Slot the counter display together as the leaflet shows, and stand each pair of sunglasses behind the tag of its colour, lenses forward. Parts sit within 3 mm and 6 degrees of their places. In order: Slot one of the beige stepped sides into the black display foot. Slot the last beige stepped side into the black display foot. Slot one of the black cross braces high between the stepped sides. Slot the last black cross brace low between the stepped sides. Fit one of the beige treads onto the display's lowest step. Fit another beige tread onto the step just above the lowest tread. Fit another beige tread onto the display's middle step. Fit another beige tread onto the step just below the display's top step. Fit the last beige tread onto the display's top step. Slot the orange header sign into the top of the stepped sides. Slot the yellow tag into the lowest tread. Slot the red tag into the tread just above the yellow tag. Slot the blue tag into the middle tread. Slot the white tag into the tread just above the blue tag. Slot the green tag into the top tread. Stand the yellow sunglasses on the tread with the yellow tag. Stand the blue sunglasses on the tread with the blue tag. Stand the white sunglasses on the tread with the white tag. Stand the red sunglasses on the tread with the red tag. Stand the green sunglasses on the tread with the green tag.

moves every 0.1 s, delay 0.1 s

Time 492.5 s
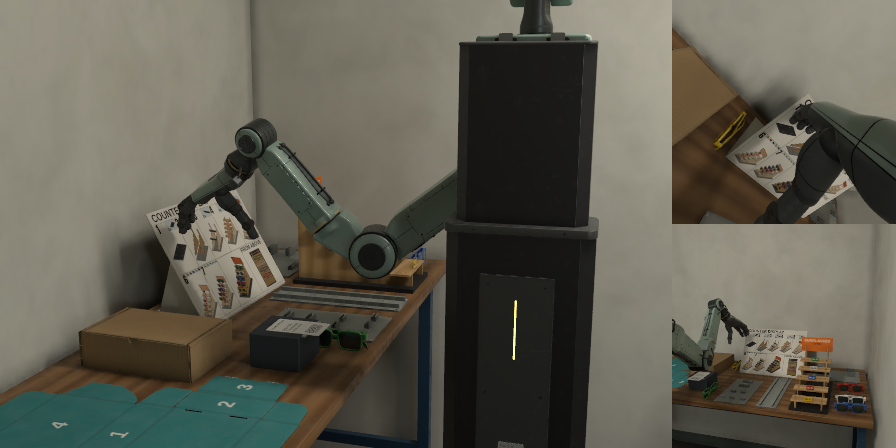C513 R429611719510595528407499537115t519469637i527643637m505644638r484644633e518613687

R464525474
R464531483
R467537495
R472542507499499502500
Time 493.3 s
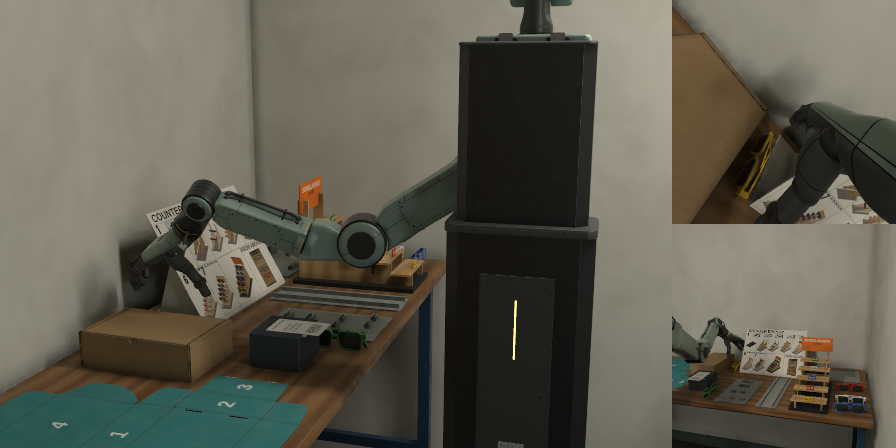C513 R405643714513594532407500537115t519469637i527643637m505644638r484644633e511605681

R500524506502500499500
R501510504
hold
hold
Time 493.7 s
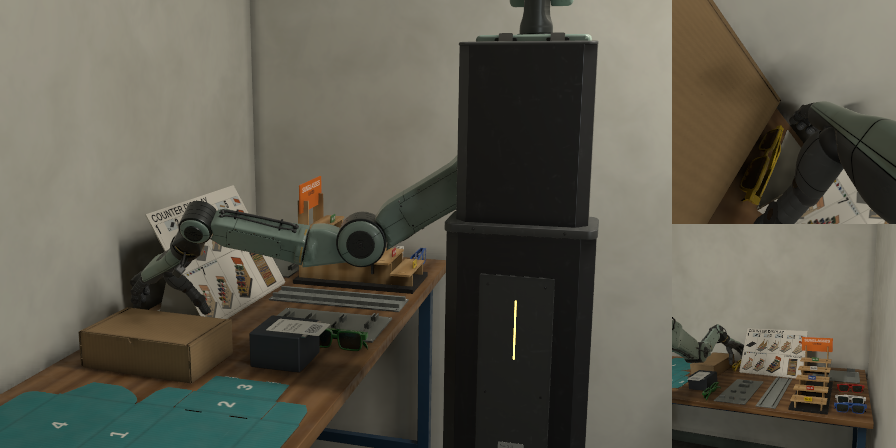C513 R404652716514593534407500538115t519469637i527643637m505644639r484644633e511605681

hold
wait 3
R501500500
hold
hold
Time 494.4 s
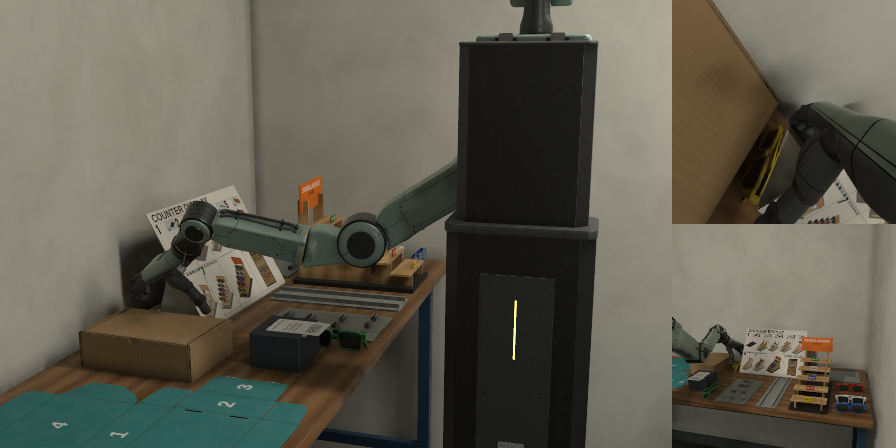C513 R404652717514593534407500538115t519469637i527643637m505644639r484644633e511605681

R500500501
hold
R500501500
R499506499
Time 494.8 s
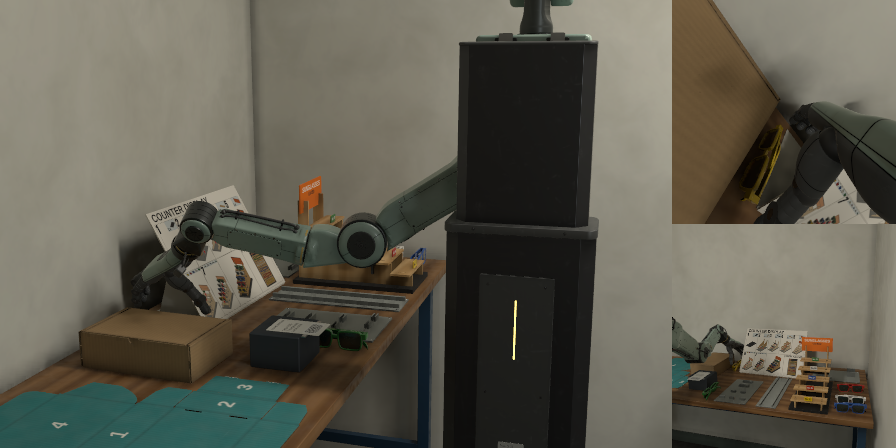C513 R404652717514593534407500538115t519469637i527643637m505644639r484644633e511605681

R498512499500499500500
R498514499
R499513500
R500508500
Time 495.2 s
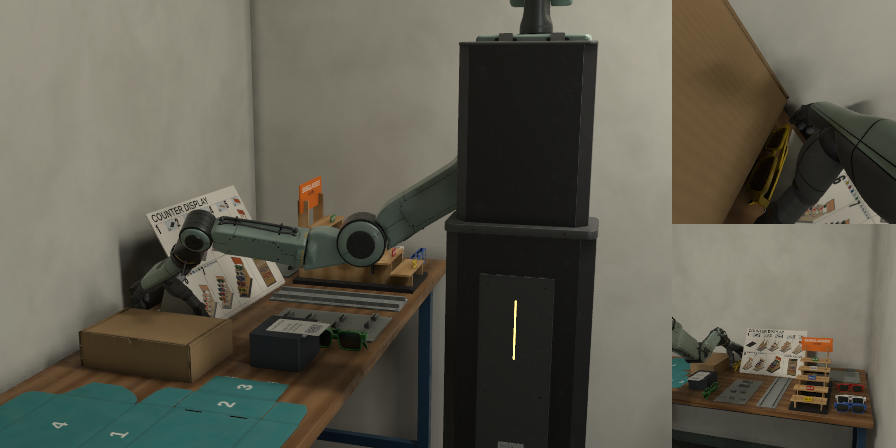C513 R403658716514593534407500537115t519469637i527643637m505644639r484644633e511605681

hold
hold
R500499500t500502501i500498502m500497502r500499501
Rt500506503i500495504m500494504r500496504
Rt500509505i500491506m500491506r500492506
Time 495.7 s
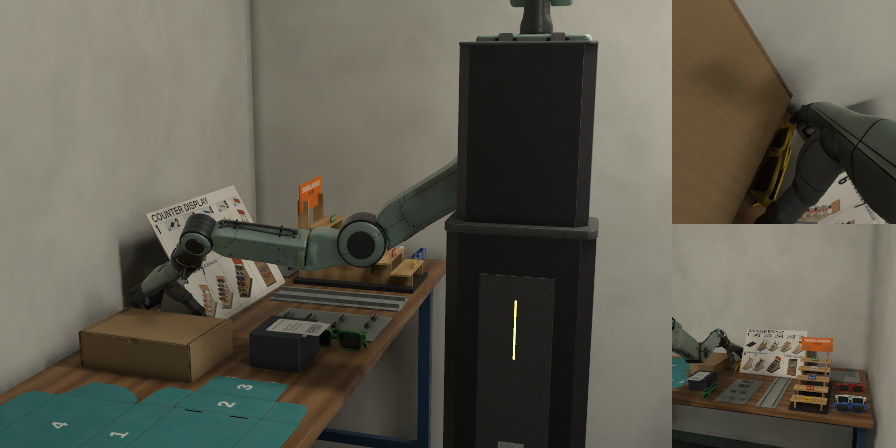C513 R404658716514593534407500537115t519470637i527642638m505642640r484644634e511605681

Rt500511507i500490507m500489507r500490507
Ri500489507m500489507r500489507
Rt500502502i500497502m500501500r500494504
Rt501498497i500497500m500503497
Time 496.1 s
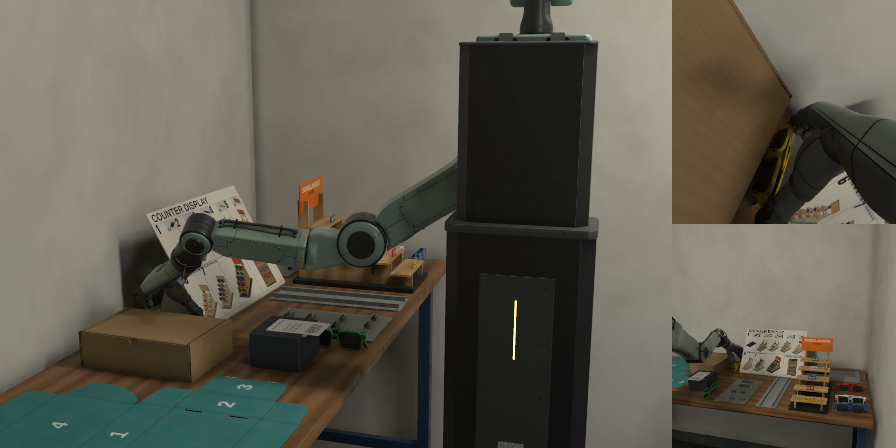C513 R403658716514593535407500537115t519477643i527636644m505630648r484632642e511605681

Rt500503499i500495500m500502497
Rt500506501i500494501
Rt500508503i500494503m500496502
Rt500508502i500493503r500497502
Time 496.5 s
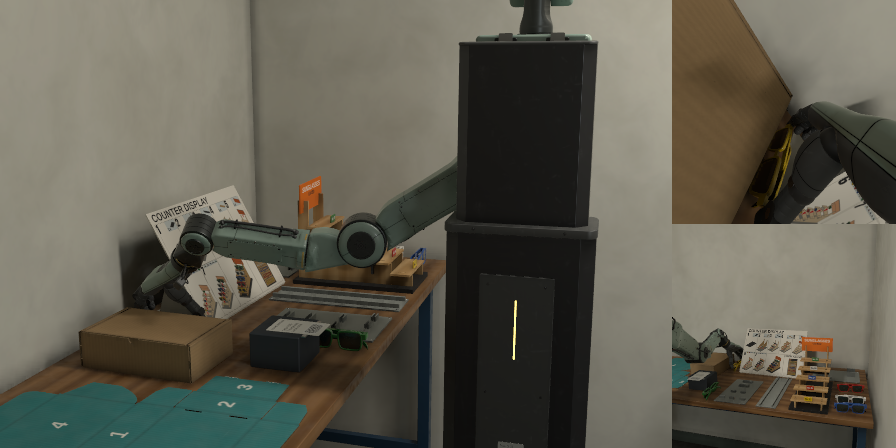C513 R404659716514593534407500537115t519478642i527634643m505632645r484631643e511605681

Rt500507502i500490504m500496502r500496502
Rt500507502i500488505m500497502r500495502
R500499500t500506502
R500493500
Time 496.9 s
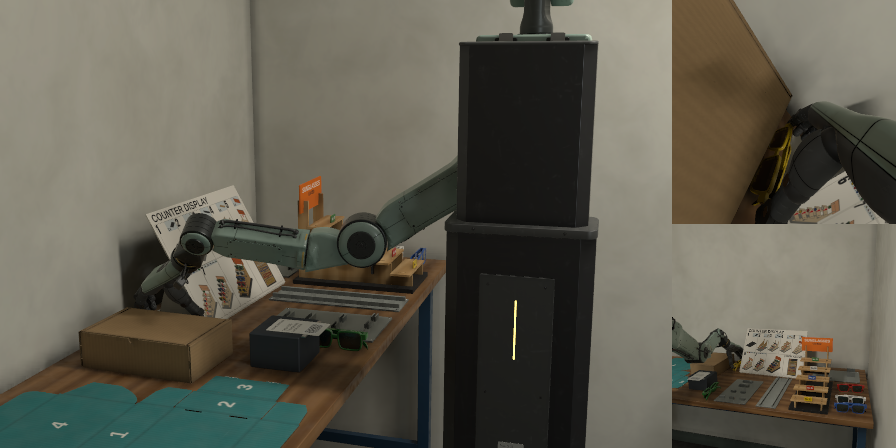C513 R404658716514593534407500537115t519481643i527636643m505628648r484626645e511605681

R501487499500499500500
R508481495500496500500
R516479491500494500500
R520479489500493500500
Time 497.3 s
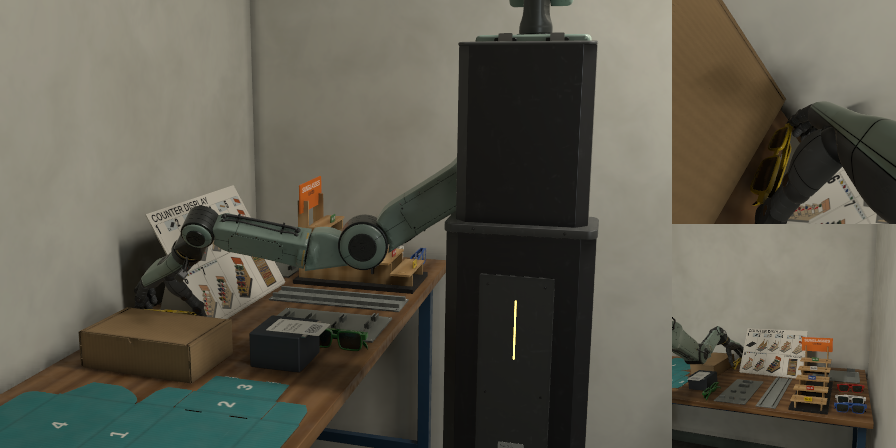C513 R406652715512593535406500533115t520481643i528636644m505627648r484626645e515611681

R524479488500493500500
R527480487500493499500
R531482489500492499500
R537485495500492499500
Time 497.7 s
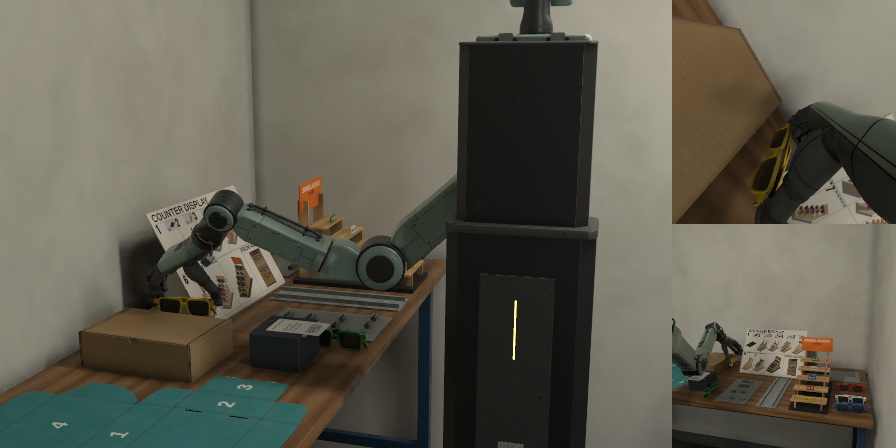C513 R416643710507593536402499522115t520481643i528636644m505627648r484626645e524621679

R543489502500492499500
R546494510500492499500
R548499518500492499500
R548505522499492499500
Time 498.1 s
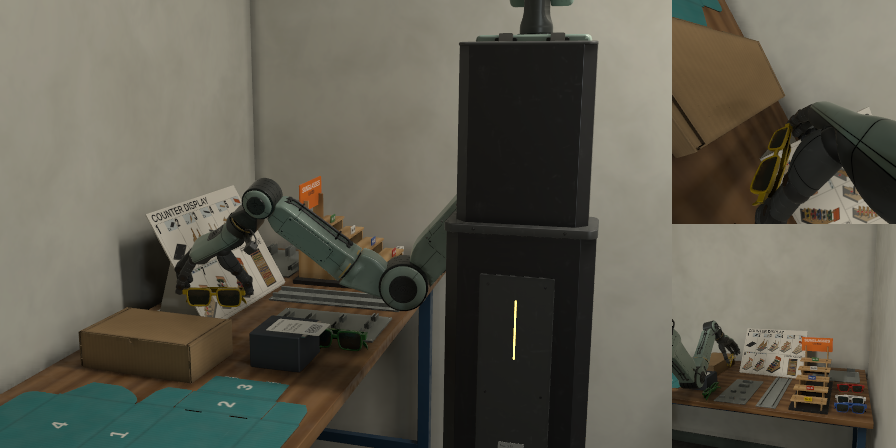C513 R435639712502593538400499509115t520481643i528636644m505627648r484626645e538632682

R546511523499493499500
R535517519500495499500
R522520512500497499500
R510514505
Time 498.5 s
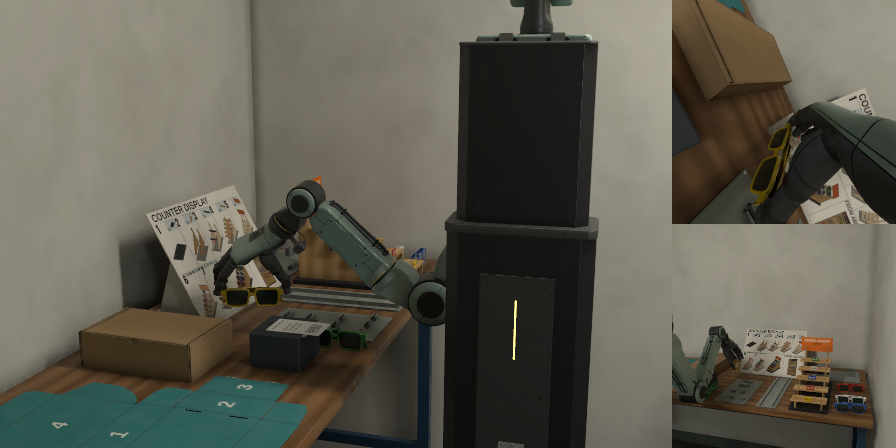C513 R452644720498593537400498499115t520481643i528636644m505627648r484626645e552640685

R503506502500500498500
Rt500505501i498487505
hold
hold
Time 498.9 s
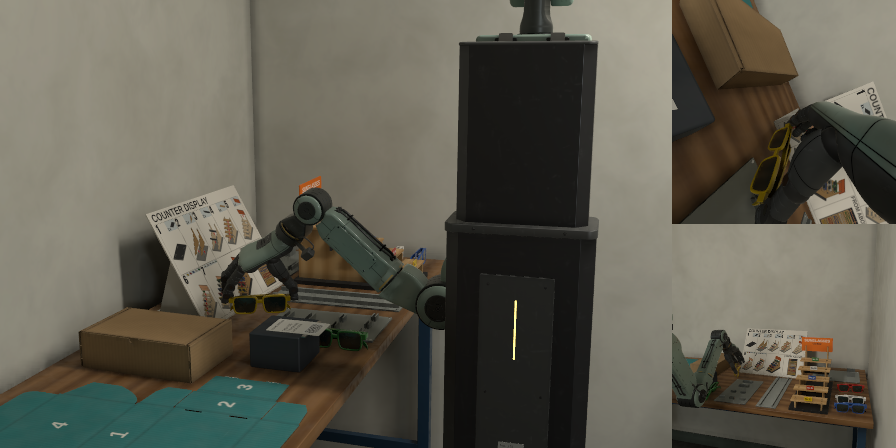C513 R454647721499593537400500498115t520481643i528636644m505627648r484626645e553640685

R500497500
R500493500e501494500
R500489500e502488500
R500484500e502484499
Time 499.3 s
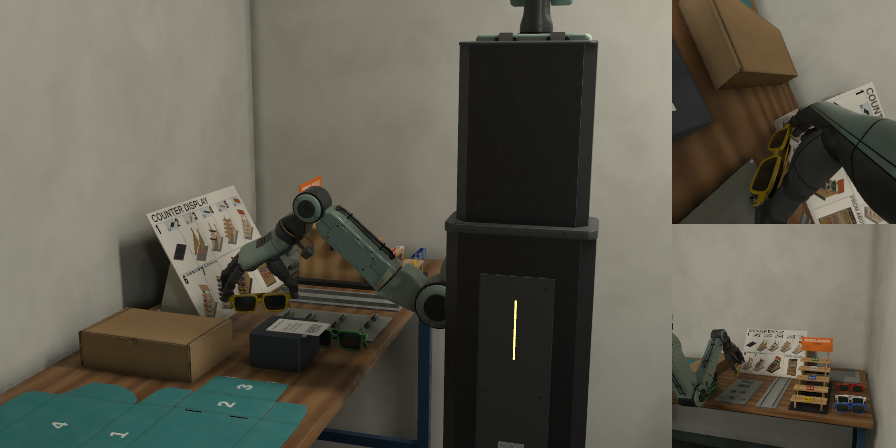C513 R454645721499593537400500498115t520480643i527636644m505627648r484626645e553637685

R500480500e501481500
R500476500e500479500
R500473500e498478501
R500476500e499479500
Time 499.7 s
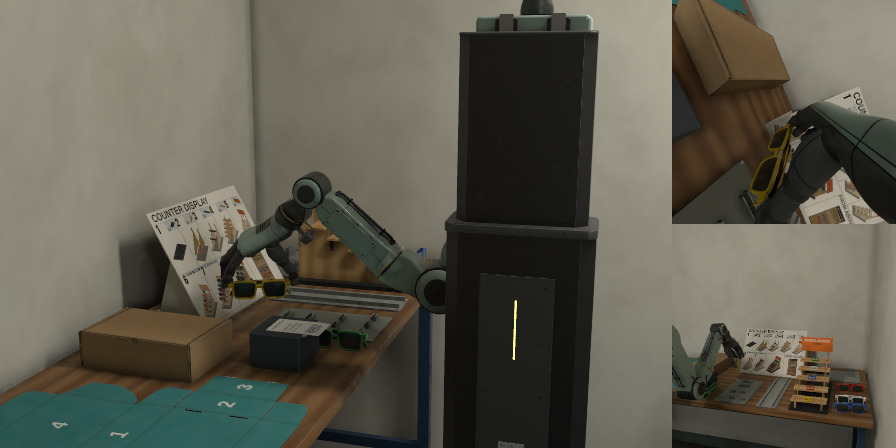C513 R454635721499593537400500498115t520480643i527636644m505627648r484626645e552628686

R500479500e501480500
R500481500e502480500
R500478500t499505501i500487505e500479500
R500479500e501480500
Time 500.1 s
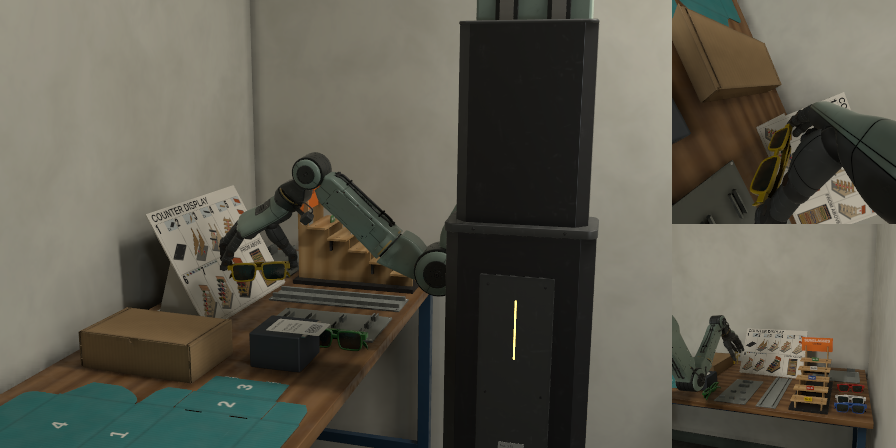C513 R454626721499593537400500498115t520480643i527636644m505627648r484626645e552619686

R500479500e501480500
R500479500e501480500
R500479500e501480500
R500479500e501480500
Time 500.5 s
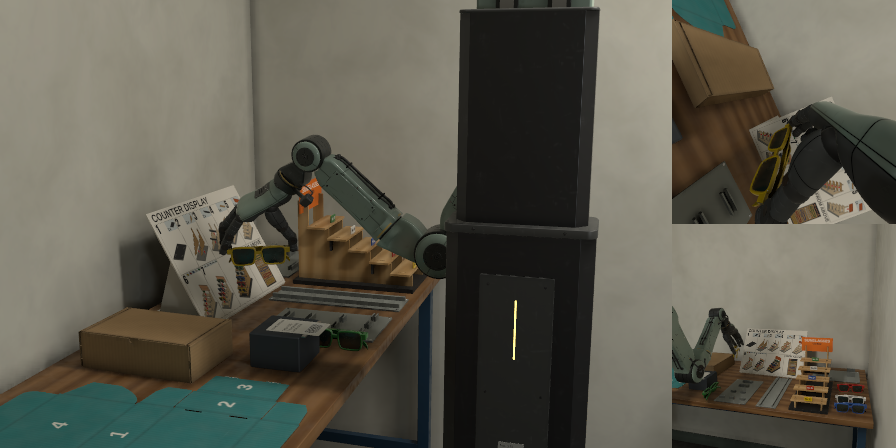C513 R454616721499593537400500498115t520480643i527636644m505627648r484626645e552609686

R500479500e501480500
R500479500e501480500
R500479500e501480500
R500479500e501480500
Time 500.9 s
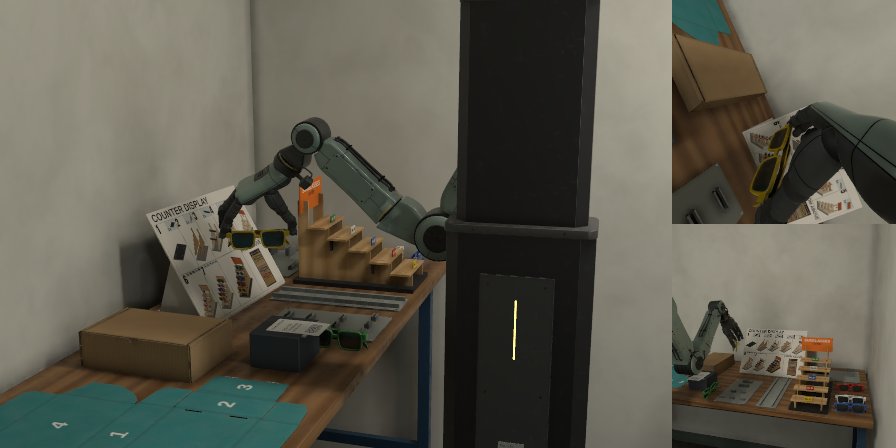C513 R454608721499593537400500498115t520480643i527636644m505627648r484626645e552602686

R500480500e502480499
R501479499e501480500
R501479499e501481500
R500480500e501481500
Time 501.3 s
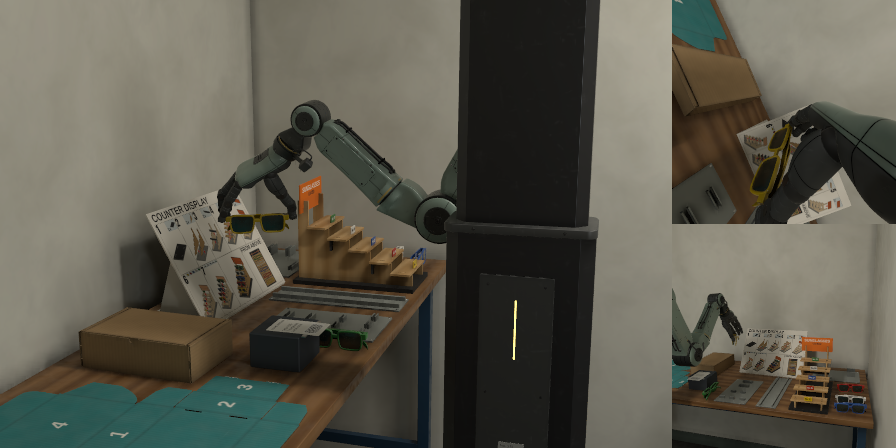C513 R454598721499593537400500498115t520480643i527636644m505627648r484626645e552591686

R500481500e501480500
R500481500e502480500
R500484500e503481499
R500489500e503486499
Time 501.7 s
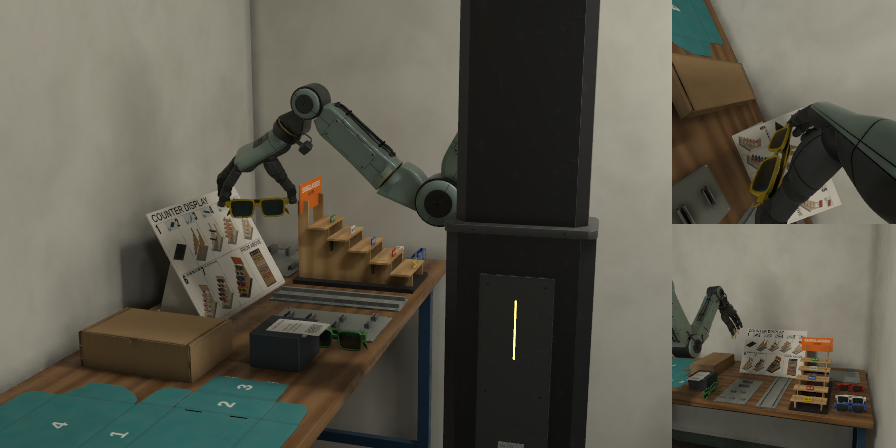C513 R454589721499593537400500498115t520480643i527636644m505627648r484626645e552582685

R500494500e502493500
hold
hold
hold
B505500500
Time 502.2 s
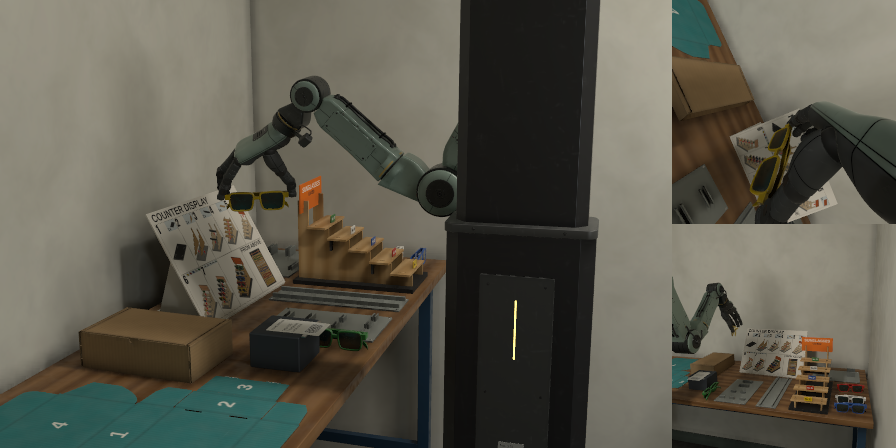C513 R454587721499593537400500498115t520480643i527636644m505627648r484626645e553580685

B515500500
R501499502500500501500 B527500500
B537500500
B545500500
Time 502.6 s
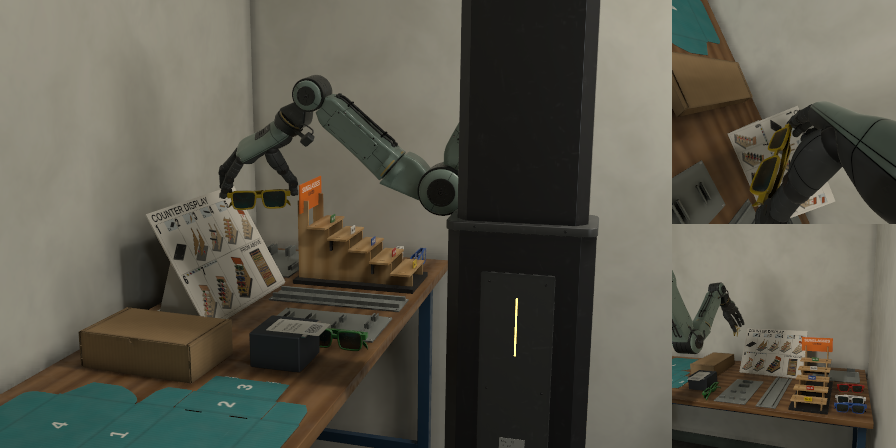C513 R456587728499593538400500498115t520480643i527636644m505627648r484626645e556580695

B551500500
B555500500
B556500500
B554500500
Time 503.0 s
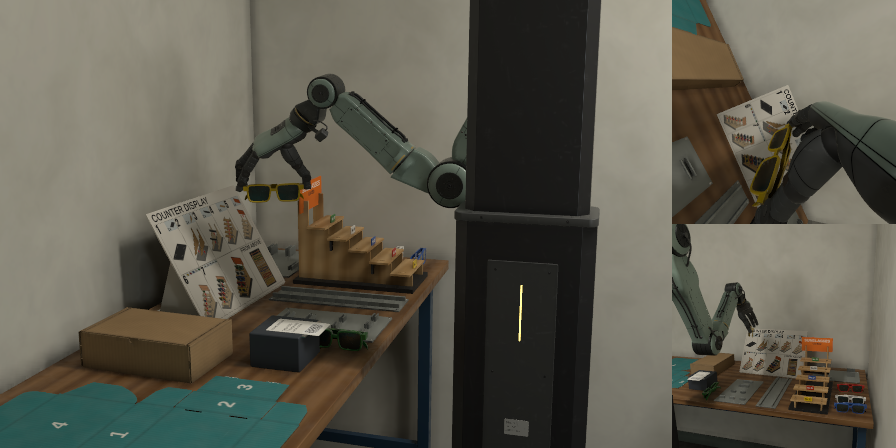C513 R462587748499593537400499498115t520480643i527636644m505627648r484626645e562580712

B550500500
B544500500
B535500500
B525500500
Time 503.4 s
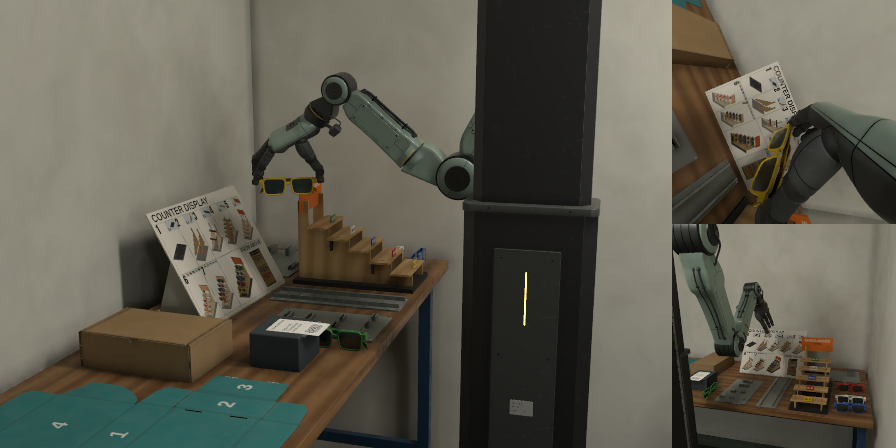C513 R469587770499593537400499498115t520480643i527636644m505627648r484626645e568580733

B514500500
hold
hold
hold
